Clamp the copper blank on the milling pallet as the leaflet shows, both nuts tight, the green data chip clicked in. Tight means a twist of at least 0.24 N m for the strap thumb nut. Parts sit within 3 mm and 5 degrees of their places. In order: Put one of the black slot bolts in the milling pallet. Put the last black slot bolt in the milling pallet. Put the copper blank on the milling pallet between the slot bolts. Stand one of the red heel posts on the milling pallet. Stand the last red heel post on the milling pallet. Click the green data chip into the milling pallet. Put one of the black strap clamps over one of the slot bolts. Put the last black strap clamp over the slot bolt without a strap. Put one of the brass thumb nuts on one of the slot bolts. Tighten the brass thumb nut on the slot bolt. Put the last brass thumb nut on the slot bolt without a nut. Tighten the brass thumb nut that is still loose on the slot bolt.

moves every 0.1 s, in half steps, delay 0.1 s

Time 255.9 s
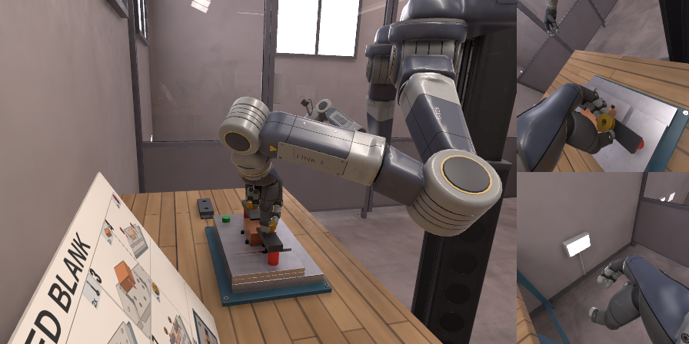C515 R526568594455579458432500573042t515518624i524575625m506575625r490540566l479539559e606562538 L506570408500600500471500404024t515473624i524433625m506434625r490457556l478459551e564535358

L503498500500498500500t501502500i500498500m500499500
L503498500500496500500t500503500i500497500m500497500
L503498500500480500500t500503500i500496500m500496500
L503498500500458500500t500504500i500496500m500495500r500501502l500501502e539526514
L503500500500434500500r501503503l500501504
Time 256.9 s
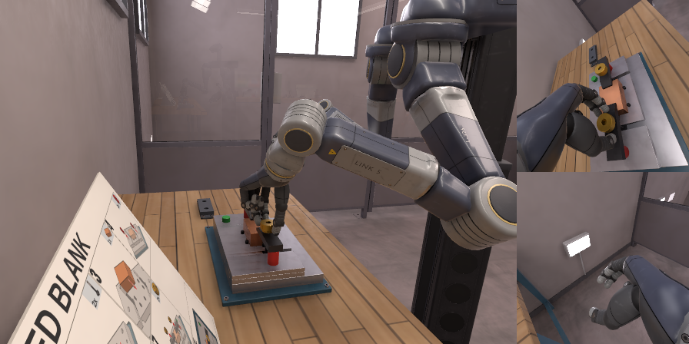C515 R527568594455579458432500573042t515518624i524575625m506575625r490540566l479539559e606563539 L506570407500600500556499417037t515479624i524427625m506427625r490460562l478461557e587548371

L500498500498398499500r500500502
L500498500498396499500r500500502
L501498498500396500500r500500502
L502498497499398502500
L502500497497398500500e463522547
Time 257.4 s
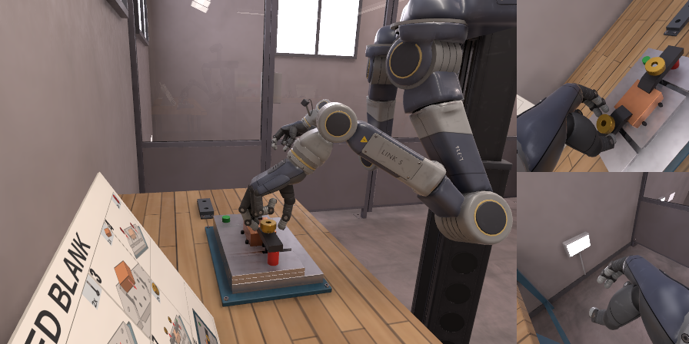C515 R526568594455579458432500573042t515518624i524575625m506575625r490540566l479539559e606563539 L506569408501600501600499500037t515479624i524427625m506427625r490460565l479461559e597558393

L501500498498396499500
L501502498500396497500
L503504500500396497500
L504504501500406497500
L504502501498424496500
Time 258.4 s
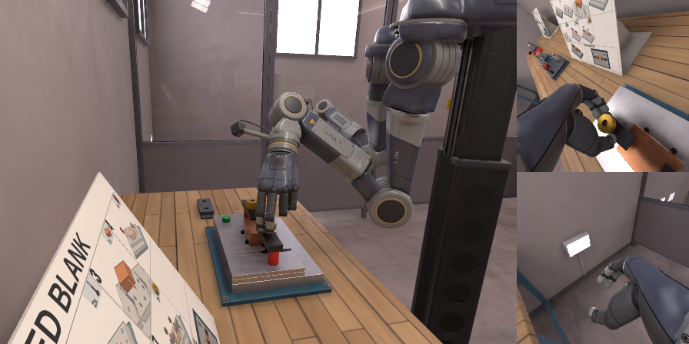C515 R526568594455579458432500573042t515518624i524575625m506575625r490540566l479539559e606562538 L506569408500600500519500598037t515479624i524427625m506427625r490460566l479461559e574565427

hold
hold
Lt500495500i500504500m500505500
hold
L501500498500504500500m500505500
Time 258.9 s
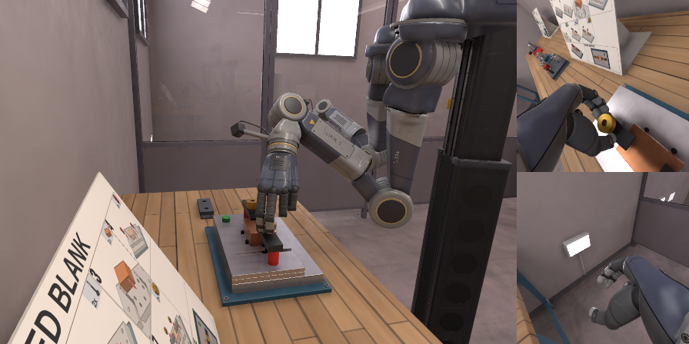C515 R526568594455579458432500573042t515518624i524575625m506575625r490540566l479539559e606562538 L506569408500600500519500598031t515476624i524430625m506430625r490460566l479461559e574565427

L501500498500506500500t500496500i500504500m500505500
L503498500500508500500t500499500m500505500
L504498498500514500500t500501500i500504501m500501500
L502500497500534500500t500496499i499500500m500502499
L501500498503556500500t500488497i499502499m500504498r500500498l500500498
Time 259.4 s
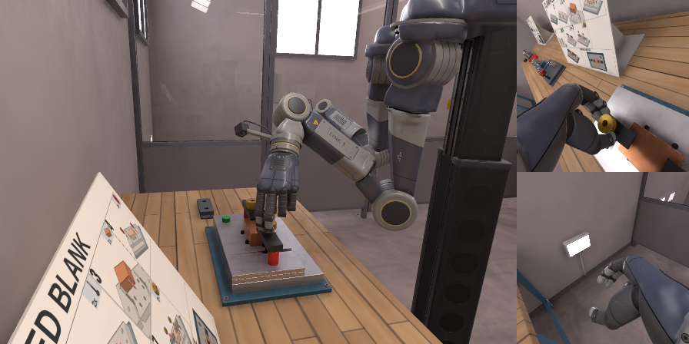C515 R526568594455579458432500573042t515518624i524575625m506575625r490540566l479539559e606562539 L506569408500600499534501594027t516476625i524433626m506434626r490460566l479461559e577565422

L501500498503576500500t501483496i499505498m500506497r500500497l501500497
L502500497500592500500t500485496m500507497e565486391
L502500497500600500500t500485496i499507498m500508497r500500497l501499497
L501500498502602501500t500484496i499508498r500500497
L501500498502602501500l500500498e555468436
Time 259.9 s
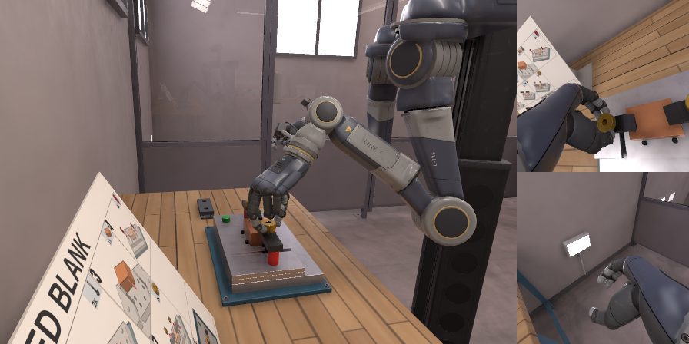C515 R527568594455579458432500573042t515518624i524575625m506575625r490540566l479539559e606562539 L506570408501600500589499545024t516472624i523433625m506434625r490460562l479460556e590562402

L501500498502602501500r500499497l500500498
L500500500502602501500l500500498e506480452
L501500498502602501500
L501502498502602501500t499484495r500499498l500499498
L501500498503602500500
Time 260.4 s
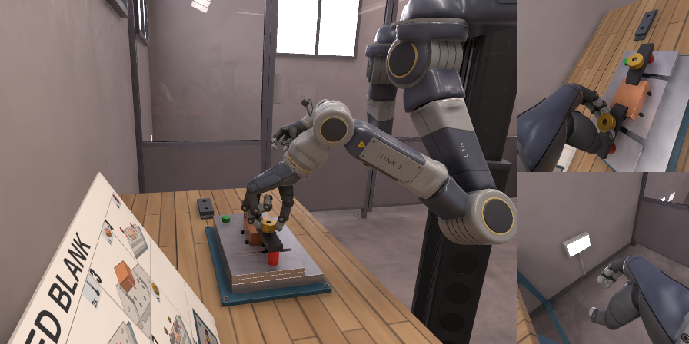C515 R526568594455579458432500573042t515518624i524575625m506575625r490540566l479539559e606562539 L506570408501600499588499452024t516472624i524433625m506434625r490459558l479460553e595556386

L501500498503602500500
L500500500502602501500r499499499l500499499
L500500500502602501500
L502498501500598500500
L502498501500584500500
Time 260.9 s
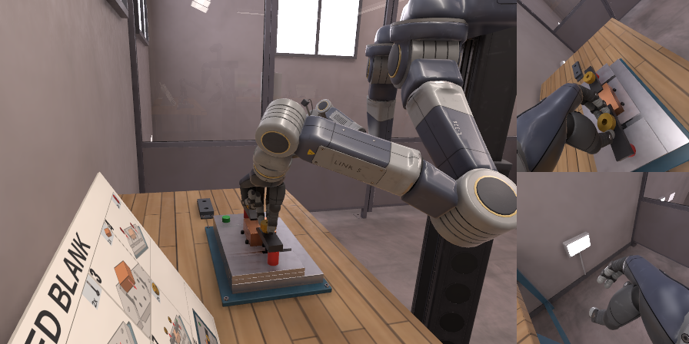C515 R526568594455579458432500573042t515518624i524575625m506575625r490540566l479539559e606562538 L506570407500600499502499400024t515472624i524433625m506434625r490458556l478458551e572540361

L502498501500566500500
L503498500502536501500
hold
L504498501500502500500
hold
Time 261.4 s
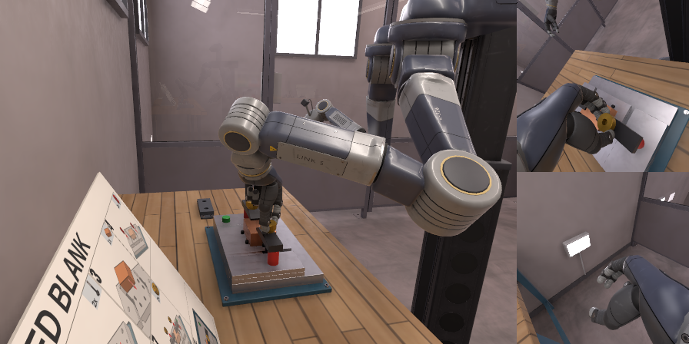C515 R526568594455579458432500573042t515518624i524575625m506575625r490540566l479539559e606562538 L506570408500600500471500404024t515472624i524433625m506434625r489458556l478458551e564535359

hold
L501498498500498500500t499489497i499506498m500506498
Lt500496499i500502499m500502499
L503498500500496500500t500501500i500499500m500499500
L502500501500490500500t500502500i500498500m500498500
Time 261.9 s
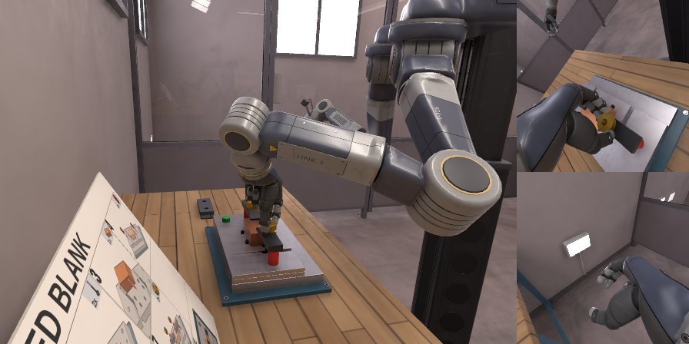C515 R526568594455579458432500573042t515518624i524575625m506575625r490540566l479539559e606562538 L506570408500600500472500404026t515474624i524432625m506433625r489458556l478458551e564536359

L502500501500470500500t500503500i500497500m500497500e527520510
L503498500500446500500t500504500i500496500m500496500
L503498500500422500500t500504500i500496500m500495500r500500502l500501504
L503500500500406500500i500498500r500502506l500501503e587548547
L503500500500398500500t500502500r500500505l501502506
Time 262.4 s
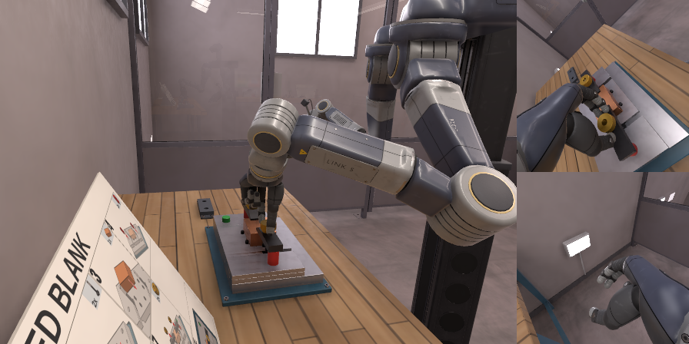C515 R526568594455579458432500573042t515518624i524575625m506575625r490540566l479539559e606563539 L506570407501600500520500402036t515478624i524427625m506428625r490458558l478459553e575541362

L504498501499398502500r500500502l501501503
L502498501499398502500r500500502l500500503e565550590
L502500501500398500500r500500502l500500502
L502500501498396499500
L501498498498396499500r500500502e518522563
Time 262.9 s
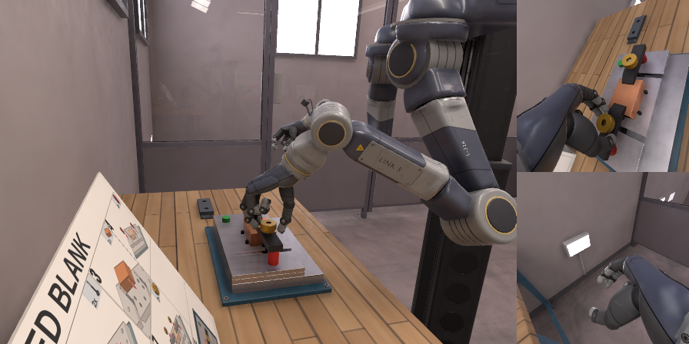C515 R526568594455579458432500573042t515518624i524575625m506575625r490540566l479539559e606562539 L506570408501600500596499471038t515479624i524427625m506426625r490459563l478460558e596557389

L501498496500398500500l501500501
L501500496500398500500
L501500498498396499500r500501501
L501500498498396499500
L503502500498396499500r500501501
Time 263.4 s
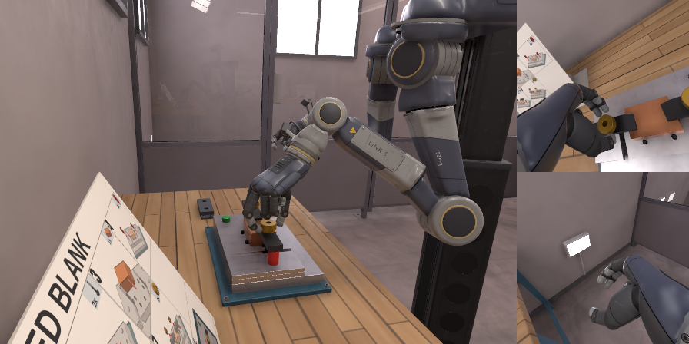C515 R526568594455579458432500573042t515518624i524575625m506575625r490540566l479539559e606562539 L506569408499600501578500563038t515479624i524427625m506426625r490459565l479461559e588563405

L504502501500400497500
L504502501498414496500
L506504499498434496500e452496582
L504504498500464497500
L504504498500488497500
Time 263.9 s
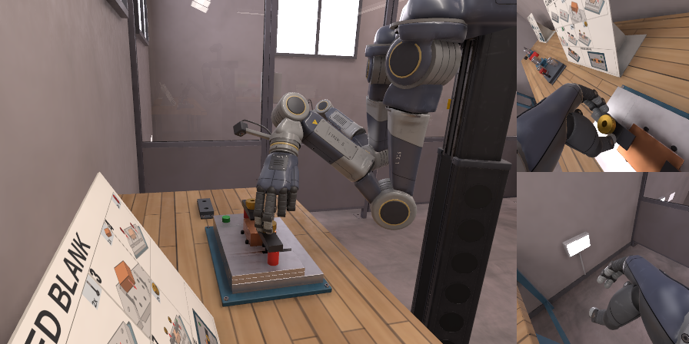C515 R526569594455579458432500573042t515518624i524575625m506575625r490540566l479539559e606563538 L506569408499600500520500598038t515479624i524427625m506426625r490460566l479461559e574565428

L504502498
hold
Lt500496500i500503500m500504500
Li500504500m500505500
L501500498500502500500t500496500m500505500
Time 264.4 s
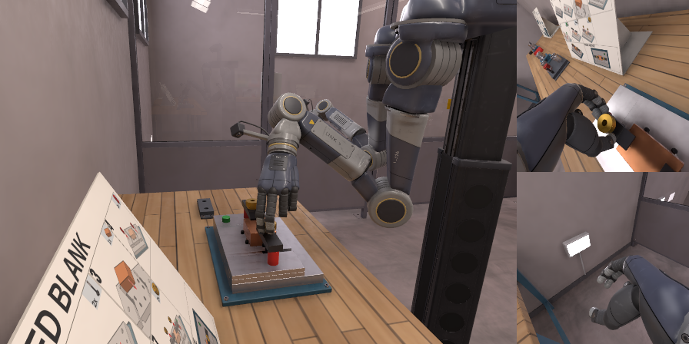C515 R526568594455579458432500573042t515518624i524575625m506575625r490540566l479539559e606563538 L506569408500600500519500598034t515478624i524428625m506428625r490460566l479461559e574564428

L502500497502504501500t500497500i500504500m500505500
L502500497502504501500t500497500i500504500m500505500
L501500498500508500500t500501500m500505500
L501500498500516500500i500504500m500499500
L501500498500534500500t500495499i500501500m500502499
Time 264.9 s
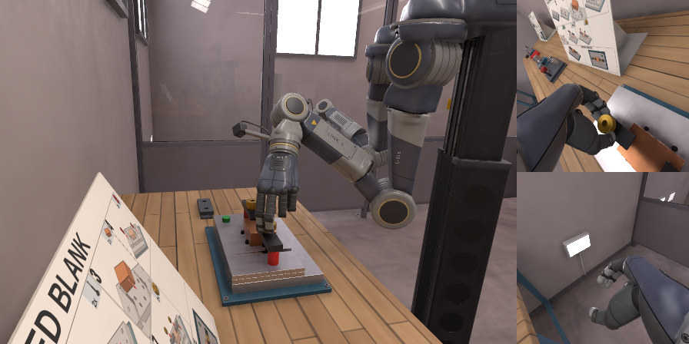C515 R526568594455579458432500573042t515518624i524575625m506575625r490540566l479539559e606563539 L506569408500600500526500596028t515477624i524434625m506434626r490460566l479461559e575565425

L501500498500554500500t500487497i499502499m500504498r500500498l500500498
L501500498500576500500t500486497i499503499m500506498r500500497
L501500498500594500500t500489498i499504499l501500497
L504500498501600498500t500489498i499506499m500507498r500500497e570474395
L504500498503602500500t500487497m500508497r500500497l501499498
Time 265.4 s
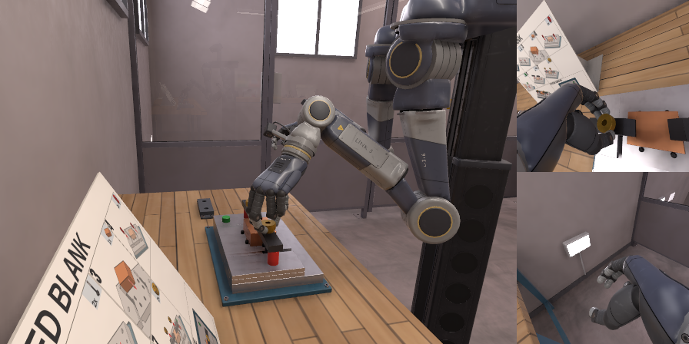C515 R527568594455579458432500573042t515518624i524575625m506575625r490540566l479539559e606563539 L506570408501600499579500561025t516473624i523433625m506434625r490460563l479460557e586564408

L501500498502602501500t499485496i499507498m500509497l500500498
L501500498502602501500t499484496r500500497l500500498e532478454
L501500498502602501500l500500498
L501502498502602501500r500499497l500499498e484480441
L501502498502602501500
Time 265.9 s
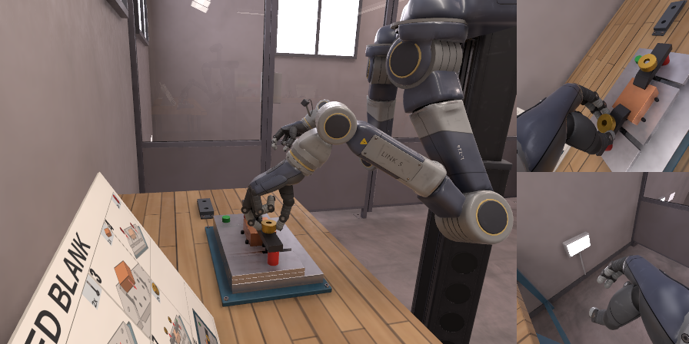C515 R526568594455579458432500573042t515518624i524575625m506575625r490540566l479539559e606562539 L506570408501600499595499470024t515473624i523434625m506434625r490460559l479460553e596557391

L501500498503602500500
L500500497503602500500r500499499l500499498
L500500497502602501500
L501500498500602500500
L503500500500598500500r500499499e411452452
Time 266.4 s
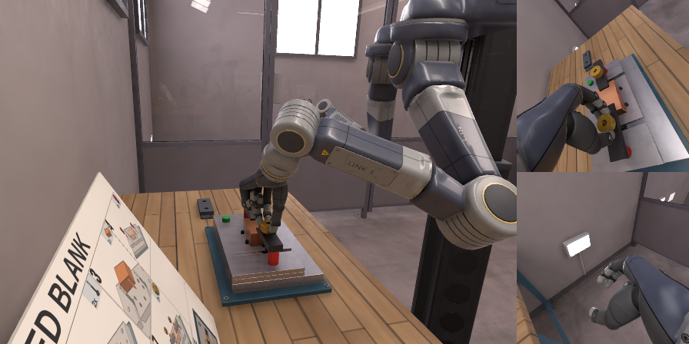C515 R526568594455579458432500573042t515518624i524575625m506575625r490540566l479539559e606562539 L506570407500600499529499404024t515473624i523434625m506434625r490459557l478458551e582546367

L503500500502584501500
L503498500502564501500
L503498500500536500500
hold
L503500500500502500500
